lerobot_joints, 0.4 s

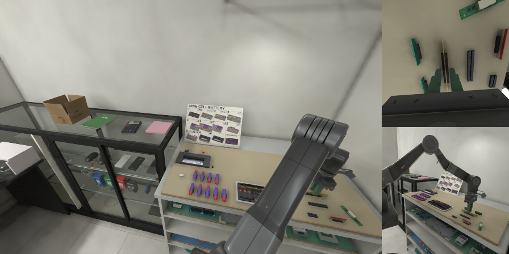R joints 27 60 56 0 64 53, 611 -351 893, 0 0 -100, -99 -17 0, 18. Torso joints 486. Base. Camera -84 32 1552, 80 33 -50, 38 -93 0
{"j1.pos": 26.8, "j2.pos": 60.2, "j3.pos": 56.2, "j4.pos": 0.1, "j5.pos": 63.6, "j6.pos": 53.3, "grip.pos": 17, "t1.pos": 485.6, "forward.pos": 0.0, "left.pos": 0.0, "turn_left.pos": 0.0}

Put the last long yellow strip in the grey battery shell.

{"j1.pos": 26.8, "j2.pos": 60.6, "j3.pos": 56.4, "j4.pos": 0.1, "j5.pos": 62.9, "j6.pos": 53.3, "grip.pos": 17, "t1.pos": 485.6, "forward.pos": -0.1, "left.pos": 0.1, "turn_left.pos": 0.0}
